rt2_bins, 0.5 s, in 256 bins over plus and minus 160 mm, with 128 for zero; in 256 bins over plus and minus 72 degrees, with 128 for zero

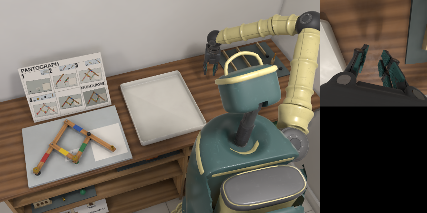R 772 -183 105, 0 0 -100, -32 -95 0, 38. Base. Camera -513 429 1497, 61 -15 -78, -23 -97 1

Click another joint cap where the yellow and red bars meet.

0 152 37 125 128 128 148 169 128 128 128
